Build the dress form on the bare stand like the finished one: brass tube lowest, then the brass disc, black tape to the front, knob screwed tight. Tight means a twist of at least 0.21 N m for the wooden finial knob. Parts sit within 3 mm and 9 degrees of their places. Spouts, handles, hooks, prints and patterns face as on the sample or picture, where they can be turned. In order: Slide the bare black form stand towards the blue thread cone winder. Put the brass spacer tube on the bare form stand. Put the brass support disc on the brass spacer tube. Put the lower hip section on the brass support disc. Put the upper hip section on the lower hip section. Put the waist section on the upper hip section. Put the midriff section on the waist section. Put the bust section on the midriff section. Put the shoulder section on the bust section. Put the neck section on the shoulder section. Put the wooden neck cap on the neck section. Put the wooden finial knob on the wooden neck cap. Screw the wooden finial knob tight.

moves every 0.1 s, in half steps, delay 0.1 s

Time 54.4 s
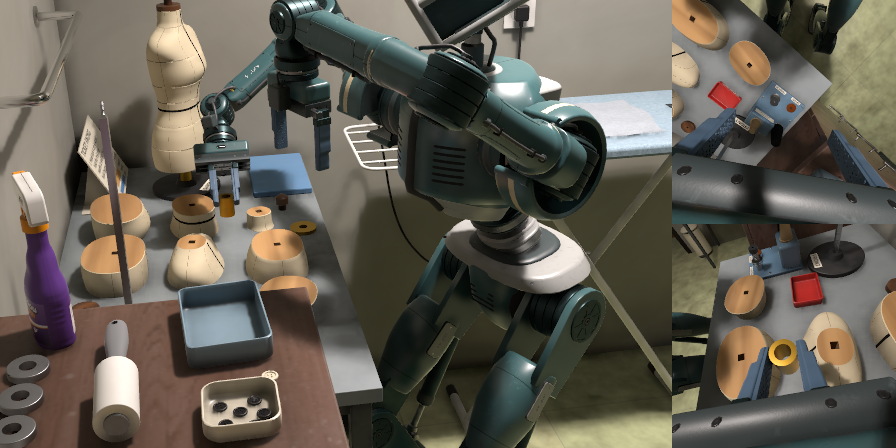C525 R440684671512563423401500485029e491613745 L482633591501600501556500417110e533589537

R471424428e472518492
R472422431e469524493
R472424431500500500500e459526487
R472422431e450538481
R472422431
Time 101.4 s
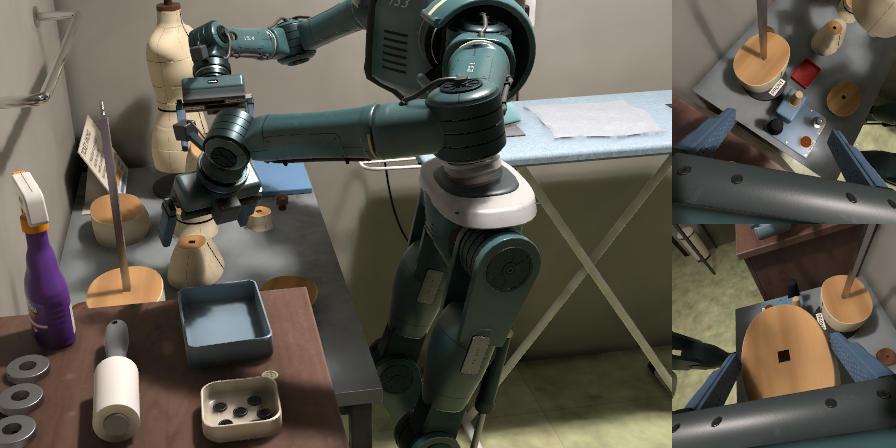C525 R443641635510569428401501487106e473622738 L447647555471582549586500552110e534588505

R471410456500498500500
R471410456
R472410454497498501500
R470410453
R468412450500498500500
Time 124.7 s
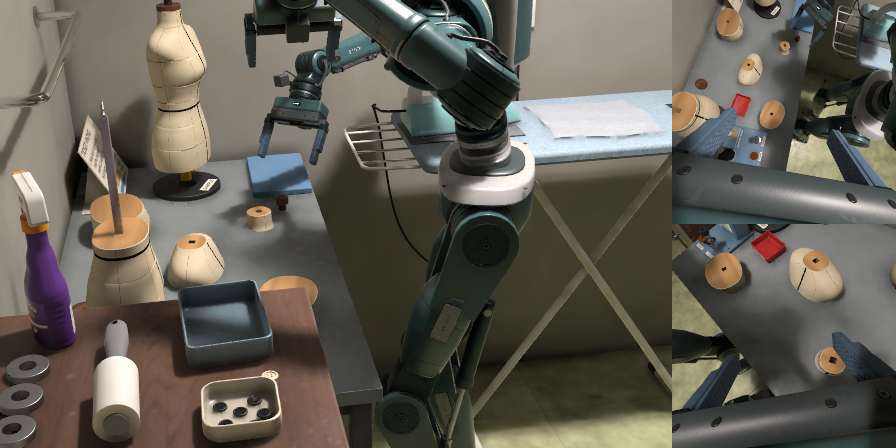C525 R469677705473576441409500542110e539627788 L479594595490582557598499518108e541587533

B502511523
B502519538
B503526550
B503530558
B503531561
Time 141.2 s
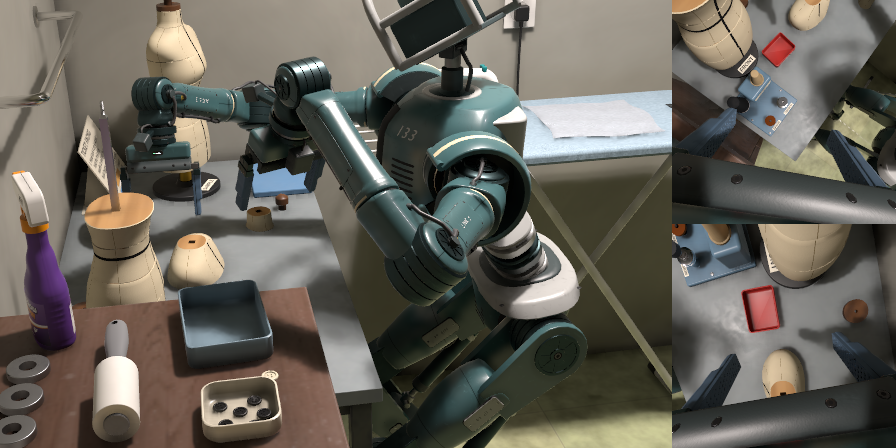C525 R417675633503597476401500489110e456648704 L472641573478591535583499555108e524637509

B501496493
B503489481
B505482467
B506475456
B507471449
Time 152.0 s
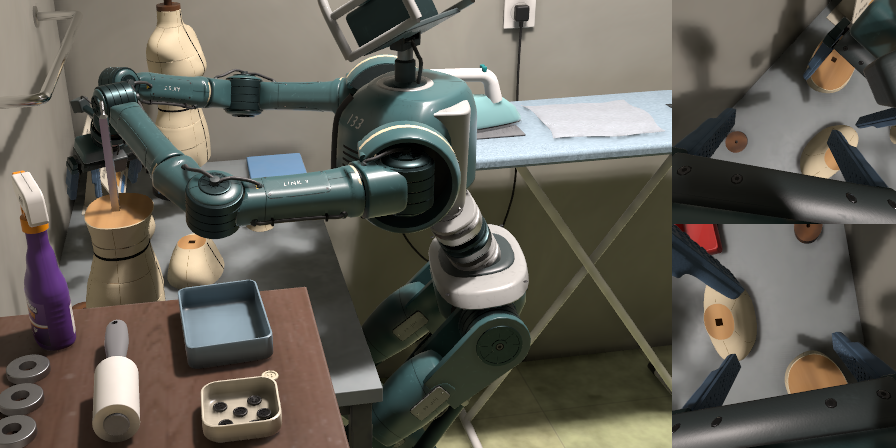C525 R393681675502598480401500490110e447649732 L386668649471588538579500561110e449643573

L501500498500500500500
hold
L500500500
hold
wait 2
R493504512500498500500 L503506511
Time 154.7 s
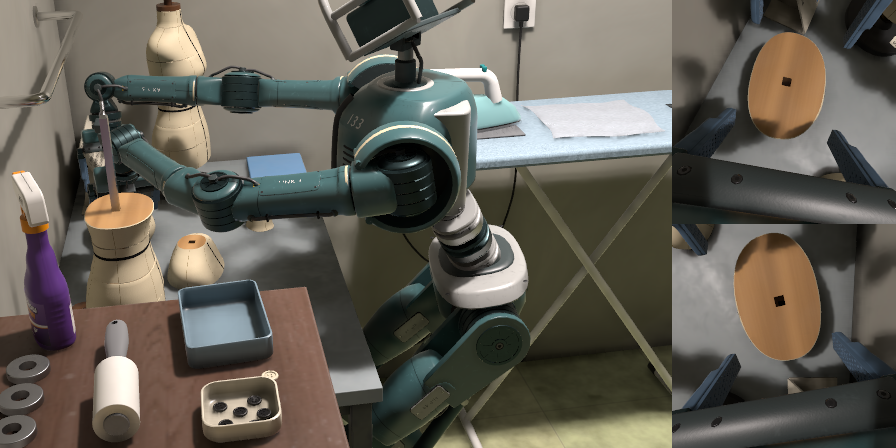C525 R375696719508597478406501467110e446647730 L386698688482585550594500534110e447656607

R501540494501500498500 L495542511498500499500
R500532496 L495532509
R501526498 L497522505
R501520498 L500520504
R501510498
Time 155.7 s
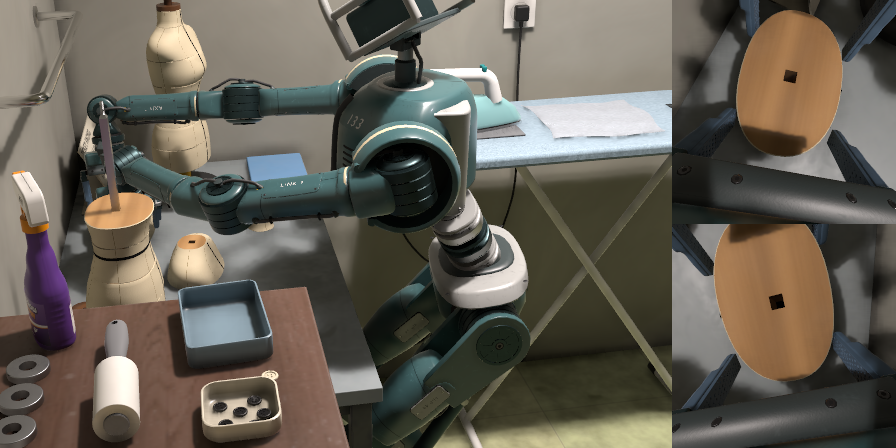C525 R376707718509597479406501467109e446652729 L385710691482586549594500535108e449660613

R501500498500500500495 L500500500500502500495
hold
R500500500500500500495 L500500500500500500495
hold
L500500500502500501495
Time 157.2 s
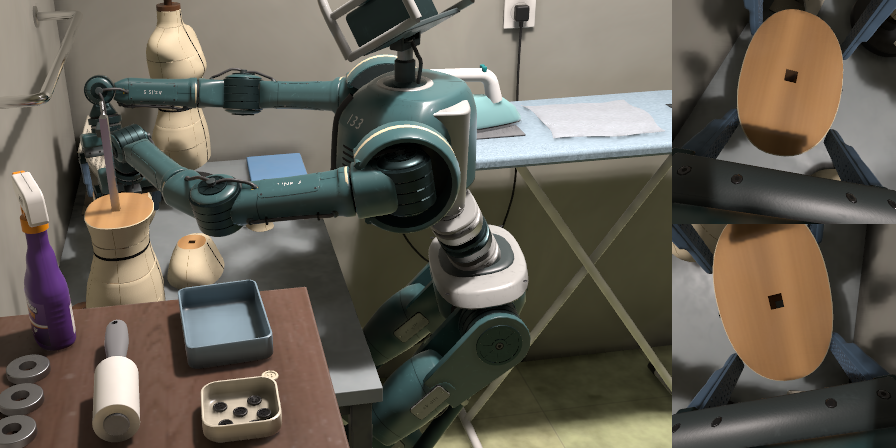C525 R378692710510598480408501460101e447647732 L389695684479586547591500540101e447655600

R556426471497518498500 L536424475500518500500
R563436489497530498505 L534436490500530500500
R563448501496534500500 L528448503503534499500
R555460506496532500500 L523460509503532499500
R540474504498524499500e527490545 L514474511501524498500e500492512
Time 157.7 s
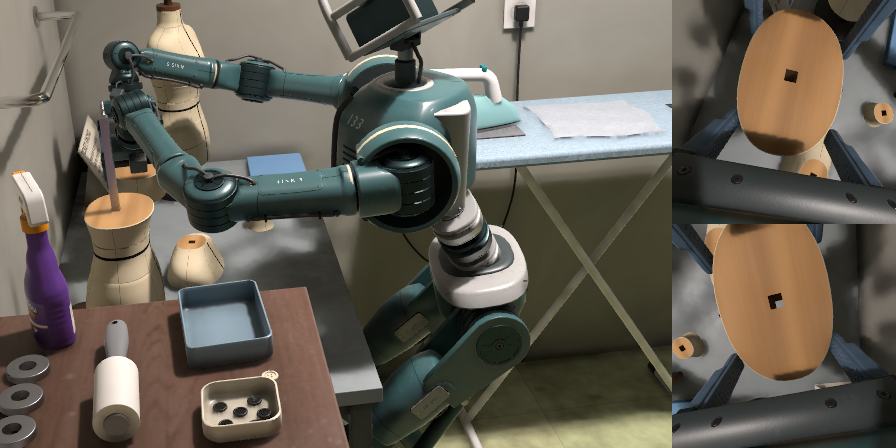C525 R392674705505597478402501479101e453645747 L398676677489586550597500522101e446648590

R527484502498514499500 L508484510501514498500e501498514
R513492498497506501500 L505490508503506499500
R505496496497502501500
hold
R501498494
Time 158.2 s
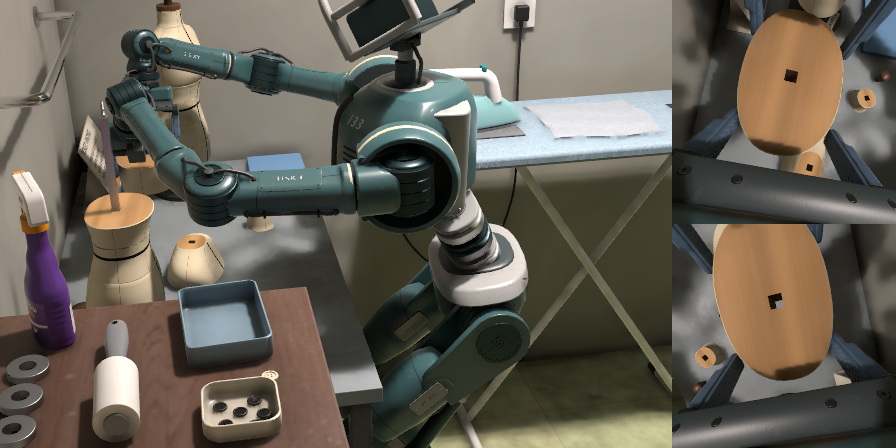C525 R398670706502597477400501493101e457644754 L400672678496585552600499509101e446647593

B499500501
B495505510
B488513525
B480520541
B475525551
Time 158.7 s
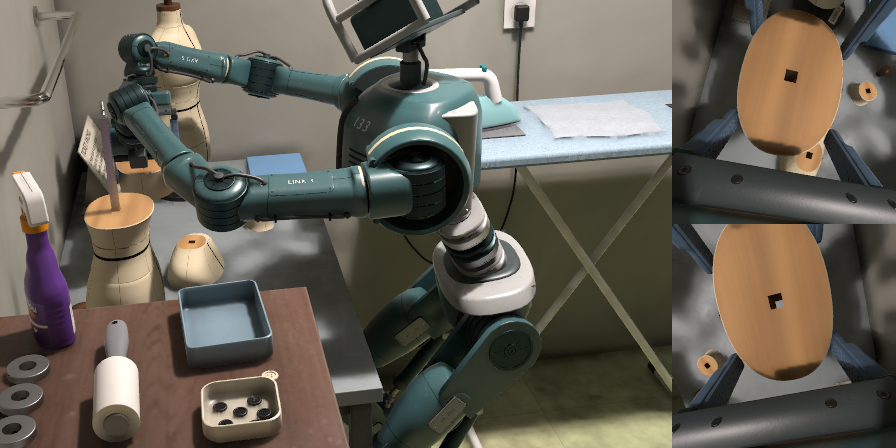C525 R399670696504597477401501488101e456644749 L402673668494585552599499514101e451647587

B473526552
B476523547
B482517535
L496500507500498500500 B491509519
L496500507
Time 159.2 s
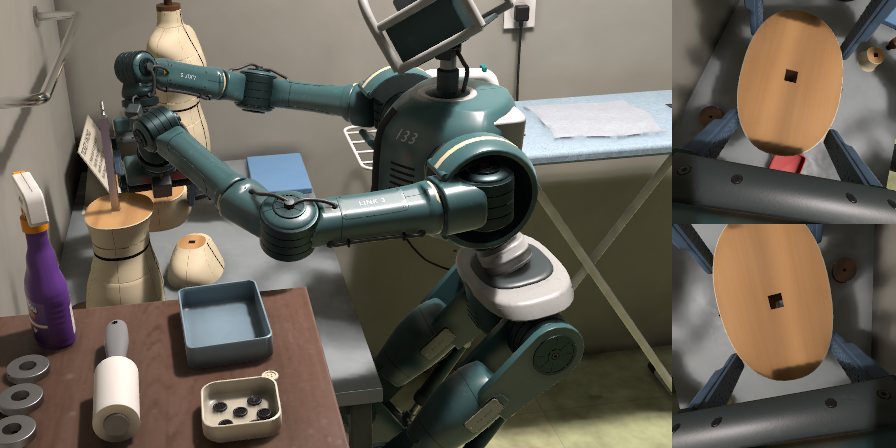C525 R407670661507597479404501471101e454644722 L415672634485585550595499531101e478647561

hold
hold
hold
hold
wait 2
R503492495 L498492503
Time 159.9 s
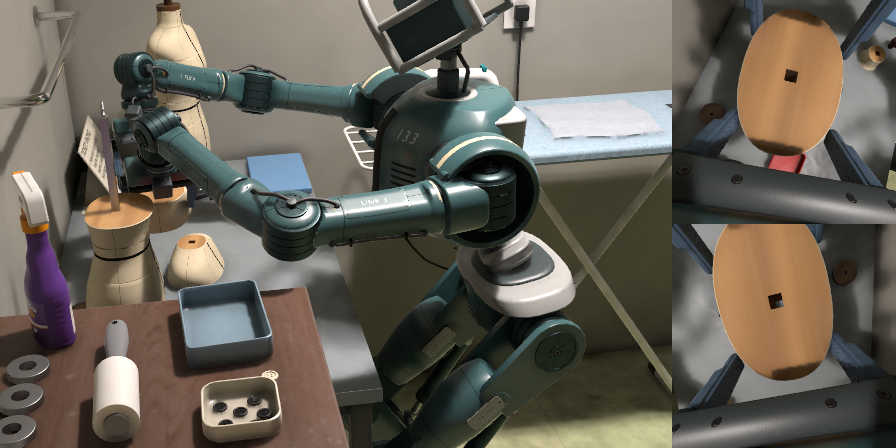C525 R407670661507597479404501471101e454644721 L415672634485586549595499531101e479647561

R501484494e500486500 L498482503e500486500
R501472494e500474500 L498472503e500474500
R503464495e500464500 L498464503e503464499
R503458495e500460500 L498458503e499458502
R503450495e499456497 L498450503e500454504
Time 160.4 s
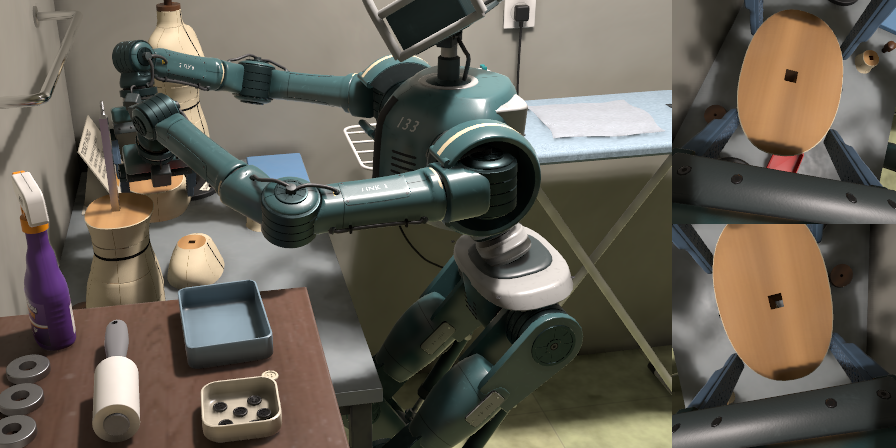C525 R407663661507597479404501471101e454638721 L415666634485586550595499531101e479641561

R503456495e498464496 L498456503e500462500
R501458494e499464497 L498460503e499464502
R501462494e498462499 L498462503e500466500
R503458495e500460500 L500458504e500462500
R503460495e500462500 L500460504e500462500
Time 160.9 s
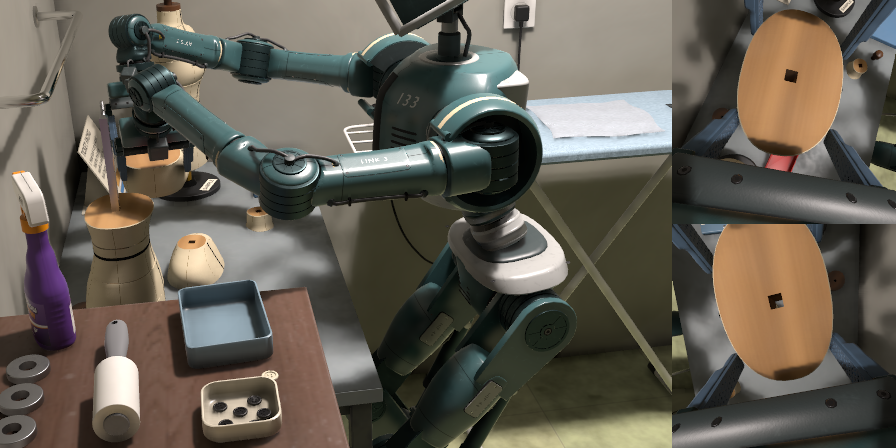C525 R407652661507597479404501471101e454627720 L415654634485586549595499531101e479630561

R503466495e498466499 L498466503e500466500
R501464494e500464500 L498464503e500464500
R501458494e500460500 L498458503e499460502
R503454495e500458500 L498454503e499458502
R503456495e500458500 L500456504e499458502
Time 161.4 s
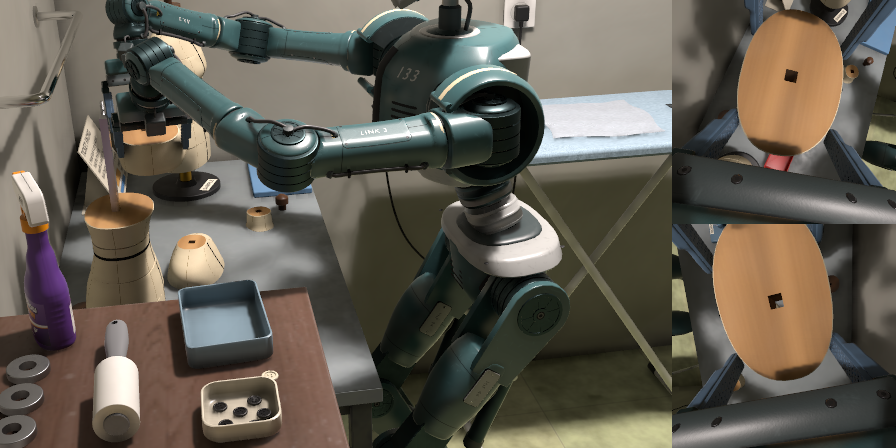C525 R407641661507597479404501471101e454616720 L415643634485586549595499531101e479619561

R503460495e500460500 L498460503e502460501
R503460495e498462499 L498460503e499462502
R501458494e498460499 L498458503e499462502
R503456495e498458499 L498456503e500458500
R503456495e500458500 L498456503e500456500
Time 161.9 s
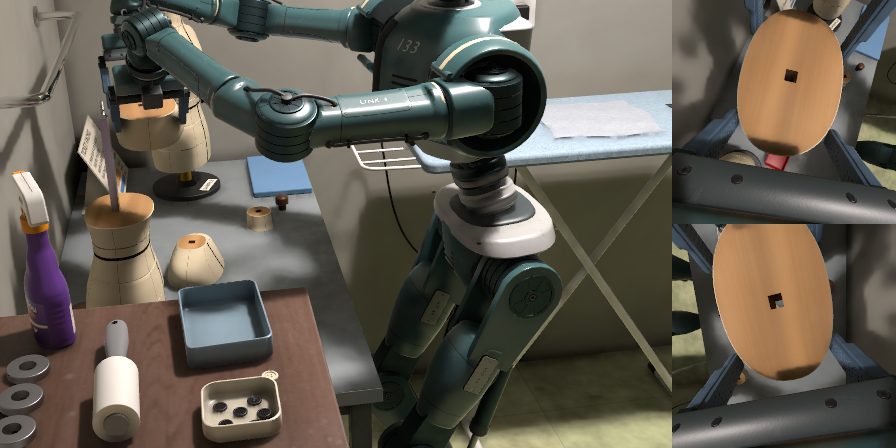C525 R407629661507597479404501471101e454605720 L415631634485586549595499531101e479607561

R503458495e500460500 L498458503e499460502
R501462494e498464499 L498462503e499466502
R501460494e498462499 L498460503e499462502
R503460495e500460500 L500460504e502458501
R503464495e501462503 L500464504e500462500
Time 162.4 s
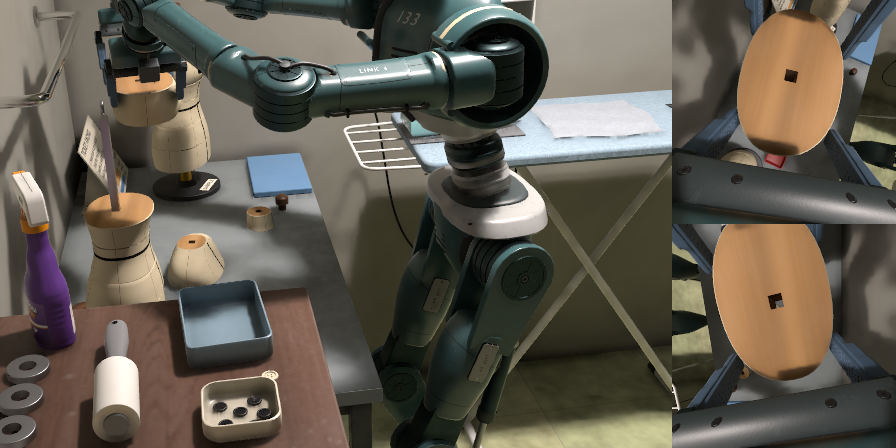C525 R407618661507597479404501471101e454593720 L415620634485586549595499531101e479596561

R503472495e501468503 L498472503e500472500
R501482494e500482500 L498482503e500482500
Re502496501
hold
hold
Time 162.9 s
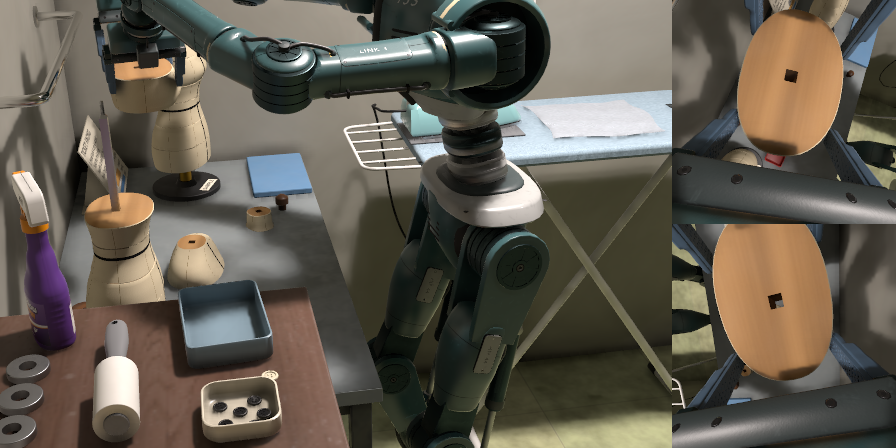C525 R407613661507597479404501471101e454587721 L415615634485586549595499531101e479589561

R503496495
hold
R501496494 L498496503
R502490485 L496490495502500501500
R502480473497502501500 L495480481502502501500
R503466453497504501500 L494466461502504501500
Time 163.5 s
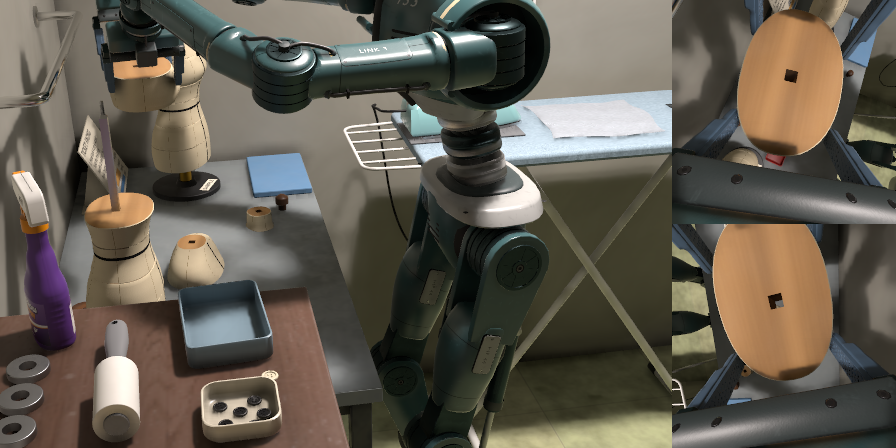C525 R407612659507597479404501472101e454586720 L415614632485586550595499530101e479589560

R502454436498506499500e490458456 L491454443503506499500
R502446424498508499500 L489446430503508499500
R502442417497508501500 L489444423502508501500
R503446415497508501500 L490446421502508501500
R502448412497508501500 L491448419502508501500
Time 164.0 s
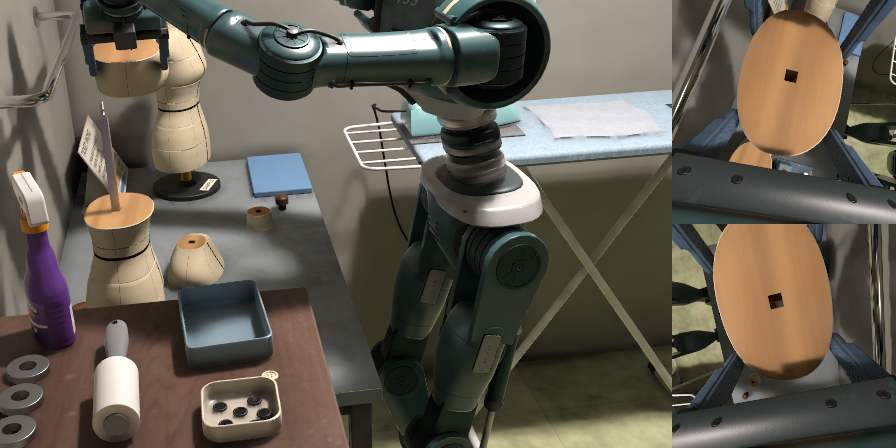C525 R407599642506597478402501479101e451577706 L412601614489585551598499522101e481583555

R503452411499508502500 L490452417502508501500
R504458406499508502505 L491458415502508501500
R503464403497508501500 L493464411500506500500
R504472402496506502500 L496474411500506500500
R505486404496504502500 L499488415
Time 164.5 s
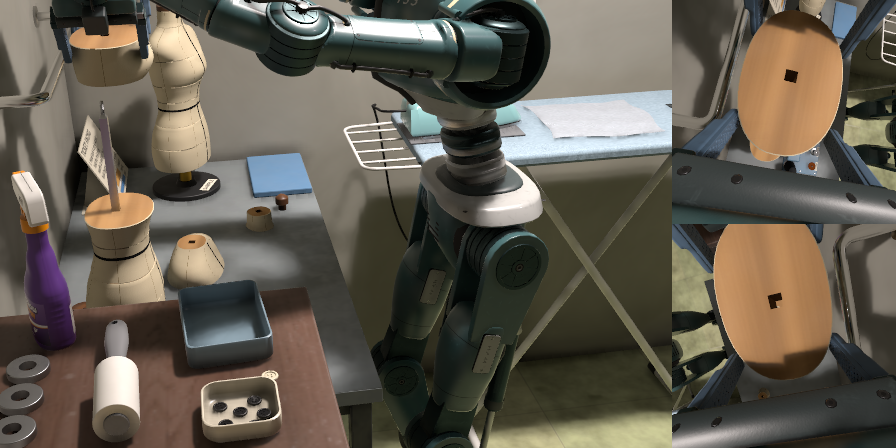C525 R407588618504597477401501488101e452566682 L411591590493585552599499514101e483574553

R505500412498504503500 L500500420501502498500
R506506433 L500506443
R504508460499500502505 L501508468
R501504479 L500506488500498500505
R502500489
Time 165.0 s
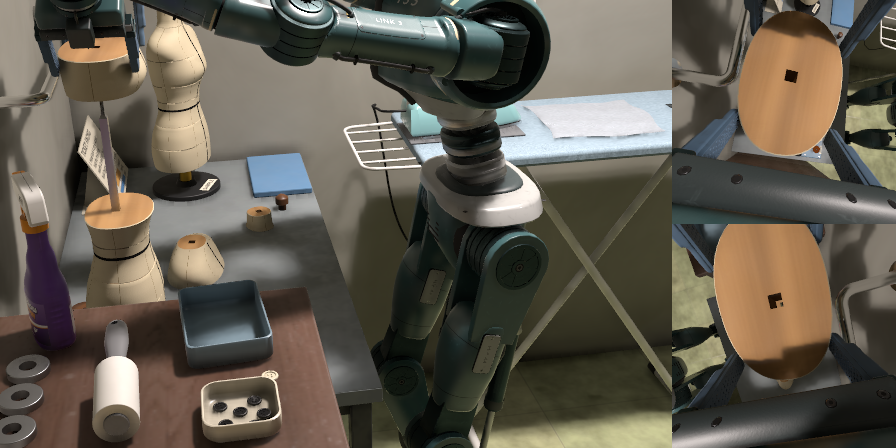C525 R408589602503597477401501490100e461562659 L411591573495585553599499511100e484570552

hold
R500498496497500501500
hold
hold
R500504496498500499500 L497506505502498497500
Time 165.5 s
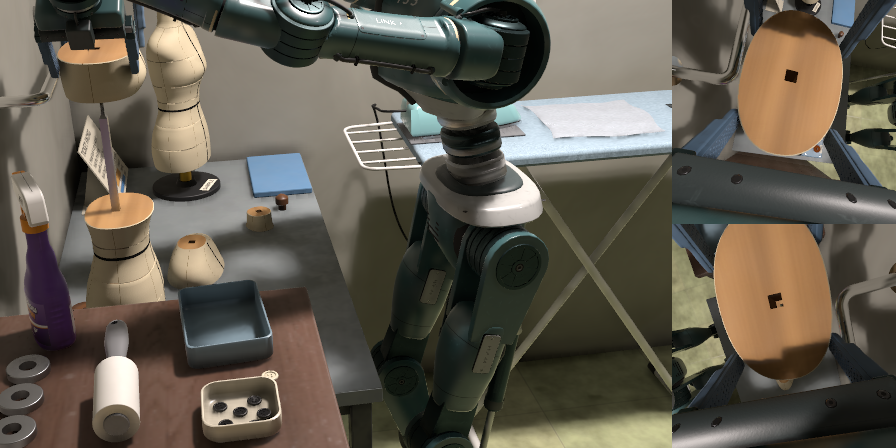C525 R408589601503597477401500490100e461562657 L411592573495585552599499511100e484570551

R499512494497500498500 L497514505
R497520493 L495520504
R499526494 L497526505501498498500
R501528494 L500528504
R503528495 L500528504
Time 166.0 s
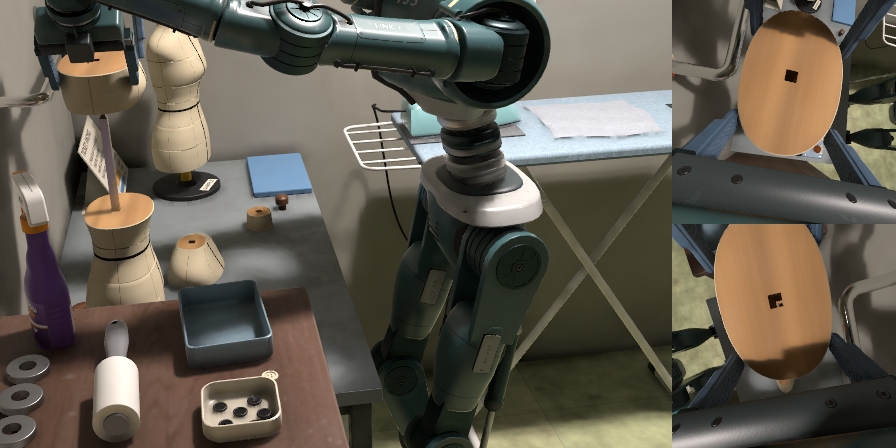C525 R407594601504597476401502490100e459565660 L410597573496585553599498511100e484573551

R501528494 L500528504
R501530494 L500532504
R503538495 L499540506
R503550495 L499552506
R501566494 L499568506
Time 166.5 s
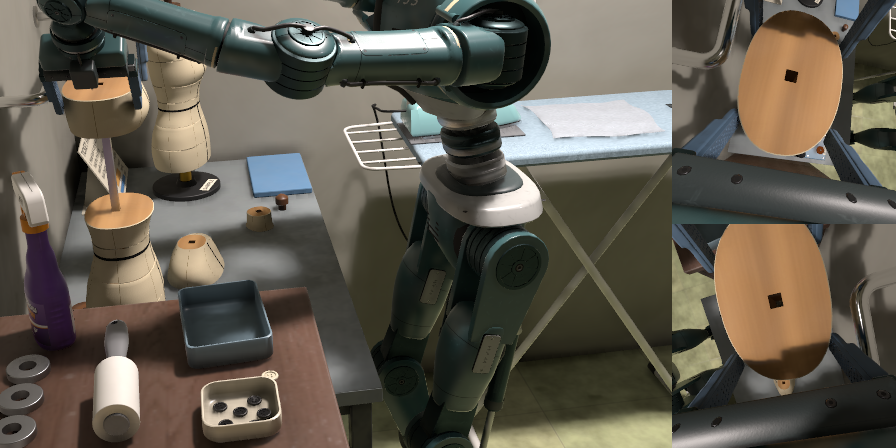C525 R407604601504597476401501490100e455571666 L411606573496585553599498511100e485580546

R501578494 L499580506
R501582494 L499584506
R503582495 L499584506
R503580495 L500582507
R501574494 L500576507
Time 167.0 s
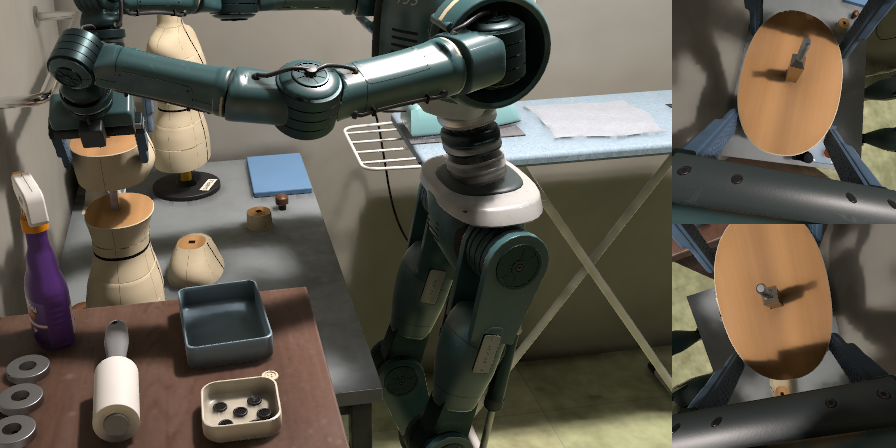C525 R407626601504597477401501490100e451584672 L411628573496585553599498511100e487592542

R501554494 L499556506
R503536495 L499538506
R503524495 L500526507
R501516494500500500510 L499518506501498498510
R501508494 L498510508
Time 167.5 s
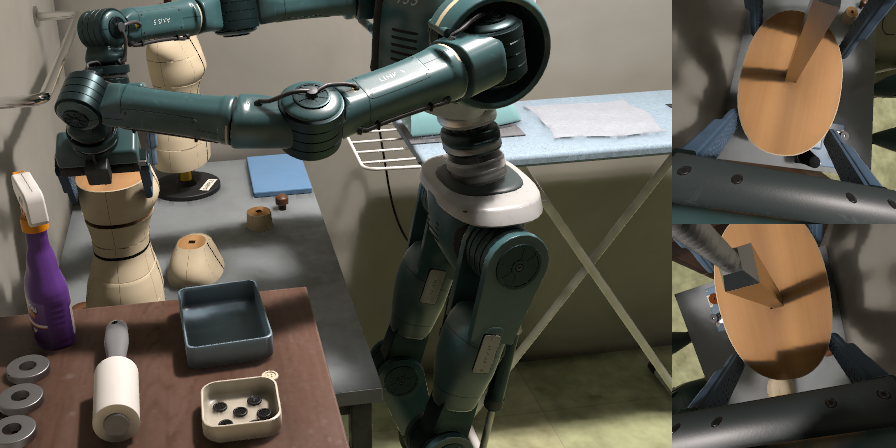C525 R407638601504597477401502489101e451591674 L411640573496585552599498511102e488599541

hold
hold
R500500500
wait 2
R500486504 L502490492
R499472509 L502478485
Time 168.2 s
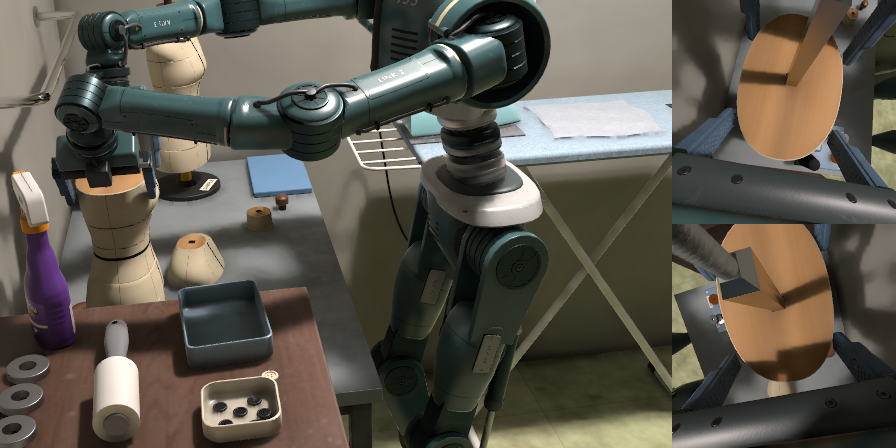C525 R407638601504597477401501490110e451591673 L411641574496585553599497512110e488600542

R500468512 L504468482
R499478516497500501500 L510466480500496500500
R503504533494500501500 L529466480500488500500
R510532548491502499500 L551468482502480501500
R515554563489504498500 L572472483501474503500
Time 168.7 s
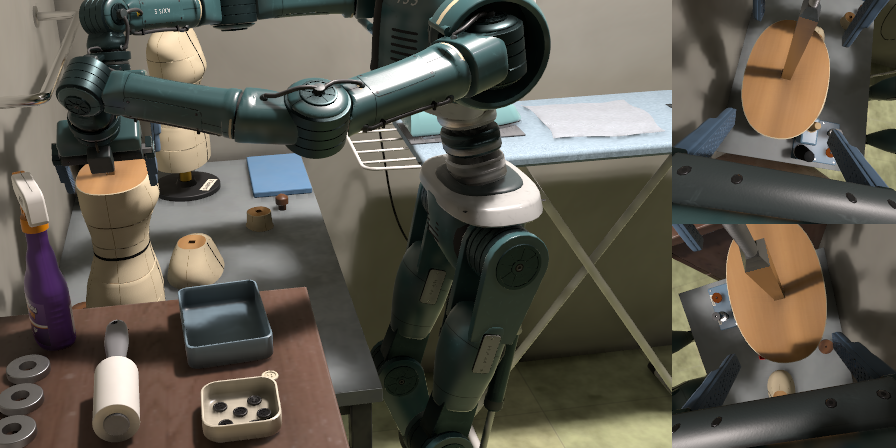C525 R408634605503597474401501490110e449590680 L414633569494585553599497516110e491598535

R517566572489504498500 L584478486502470501500
R518570574489504498500 L588486491502468501500
R518570574488504500500 L588496495503468502500
R518570574487504499500 L585500496505470503500
R517570576487502499500 L578500496506474501500
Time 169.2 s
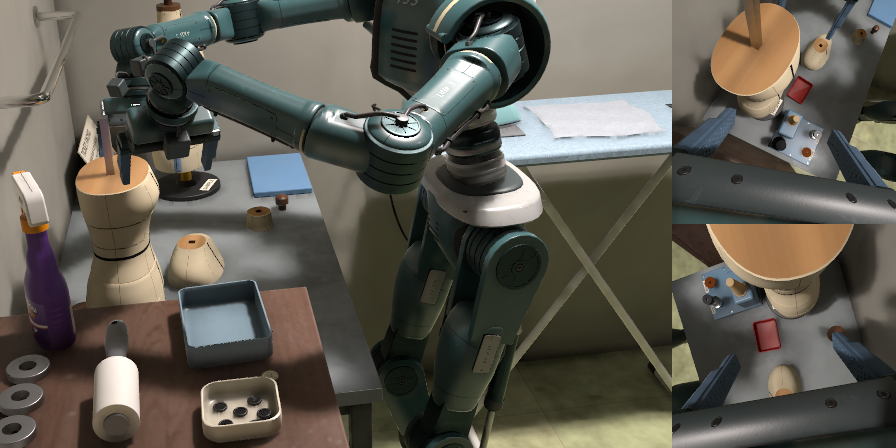C525 R412651625503593464400500493110e452603707 L436628566477584549590499543110e517601514

R517570576488502500500 L555500499504482500500
R518572574488504500500 L533502499502490501500
R518572574488504500500 L516502501
R516570573488504500500 L504500500501498498500
R515570575488504500500
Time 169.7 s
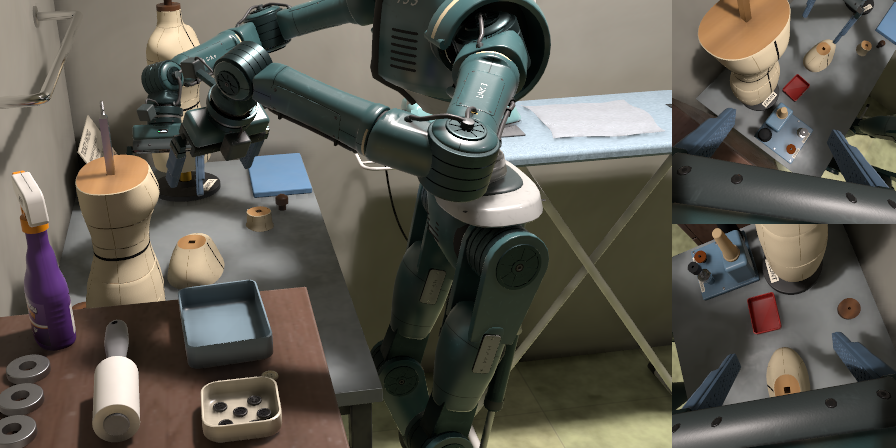C525 R417671646501588453400500496110e463613730 L450628565468582547583500556110e532601507

R516570573488504500500
R517568572488504500500
R516562566488502500500
R511546551493502500500
R506530532496502500500
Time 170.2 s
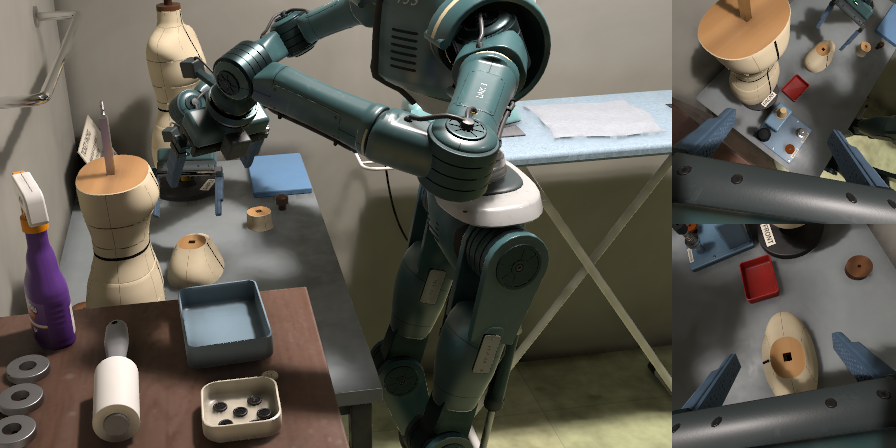C525 R422690666500582443400500499110e476619742 L449628565468582547582499557110e532601507

R503514514
hold
hold
R498512496
R498528492503500499500
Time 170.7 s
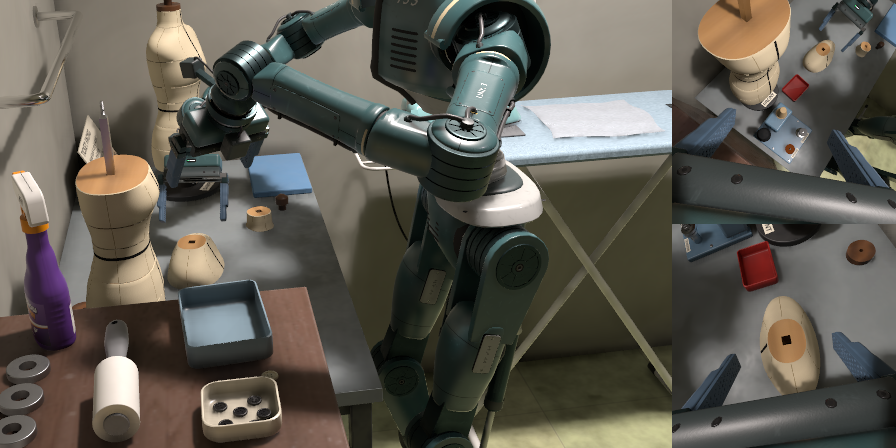C525 R423694670500581441400500500110e478620744 L449628565468582547582499557110e532601507

R499544486
R500554481
R501556479
R502554482
R499542486
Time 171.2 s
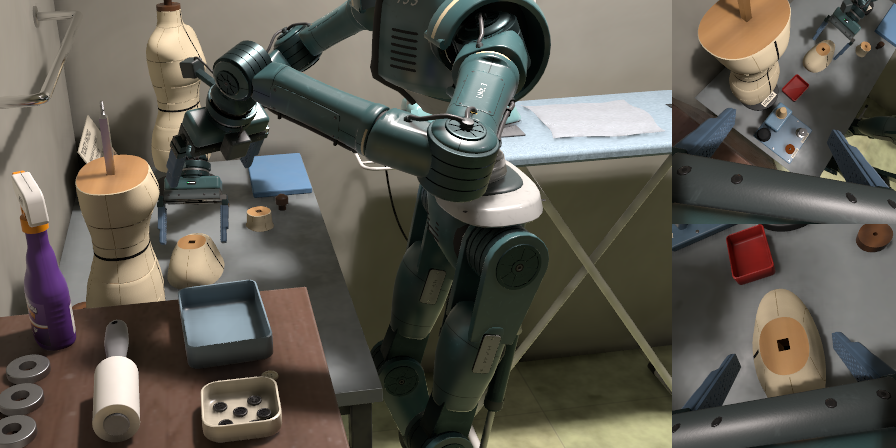C525 R423706666500582442400500500110e477627737 L449628565468582547582499557110e532601507

R499532490
R500524493
R499518494
R499508497
hold
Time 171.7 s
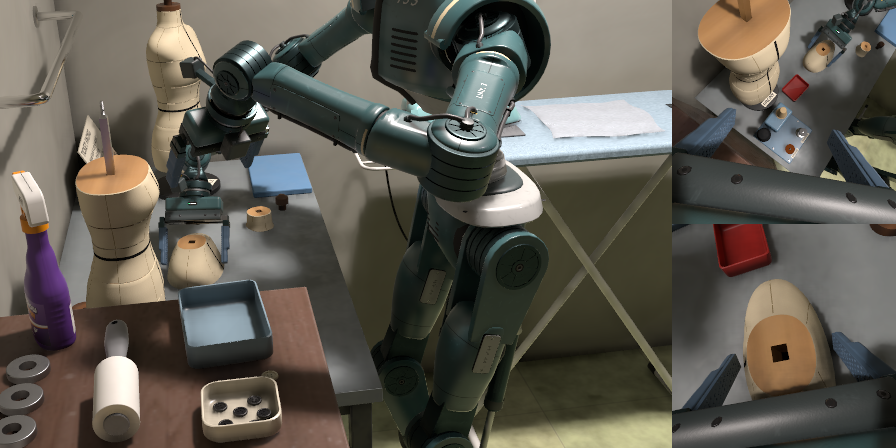C525 R423715663500582442400500500110e476632732 L449628565468582547582499557110e532601507

R500500500500500500460
R500500500500500500460
R500500500500500500460
R500500500500500500490
R500500500500500500490
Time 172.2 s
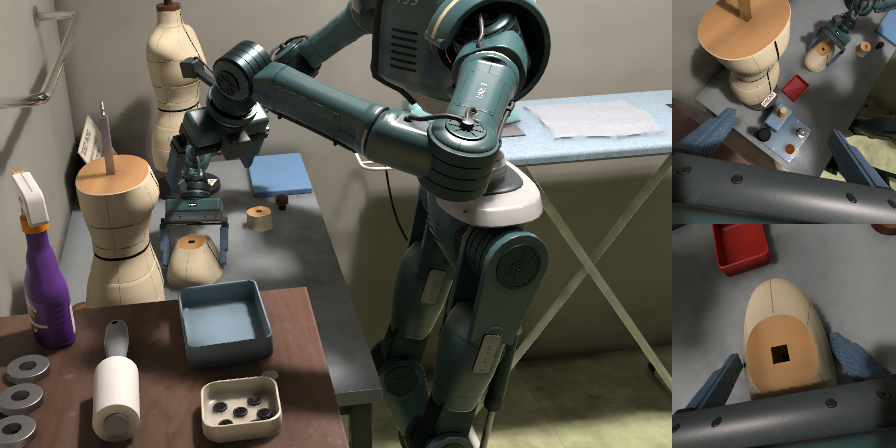C525 R423715663500582442400500500104e476632732 L449628565468582547582499557110e532601507

R500500500500500500490
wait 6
R500486500
R500470500
R499456494
R497448489
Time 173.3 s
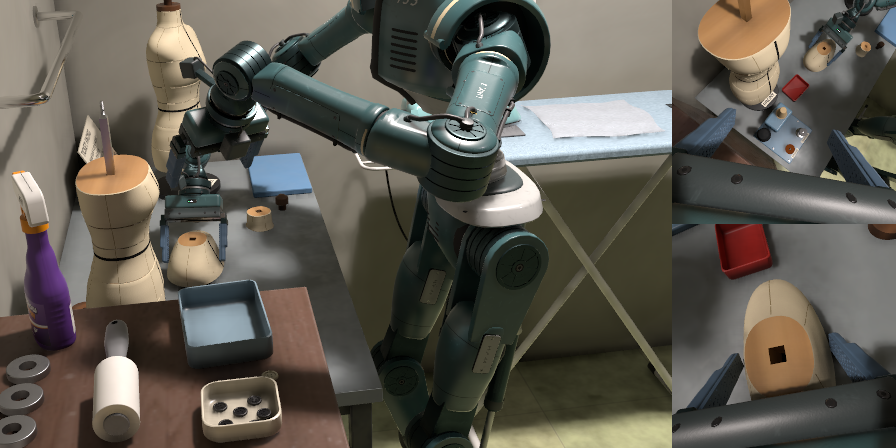C525 R423712663500582443400500500102e476630733 L449628565468582547582499557110e532601507

R498430477
R497412467
R495402462500498500500
R494400461
R495398459e477460500
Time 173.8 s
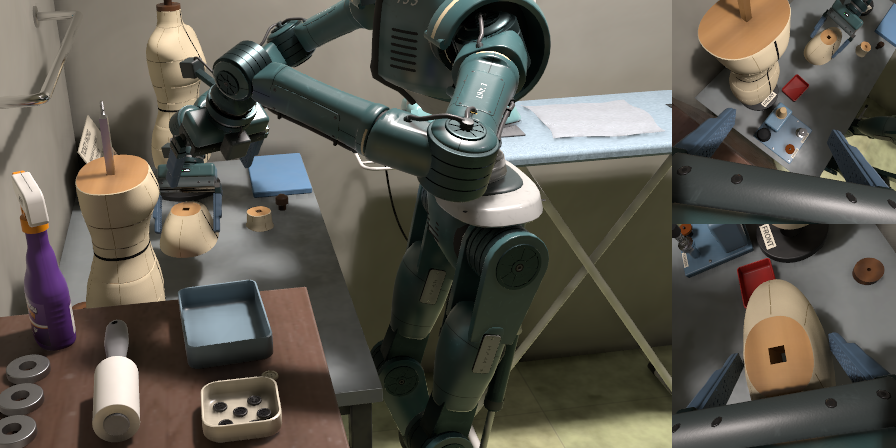C525 R422692656500582443400500500102e473622737 L449628565468582547582499557110e532601507

R496400460500498500500
R496400460
R495400459498496499500
R495400459
R496400457500496500500
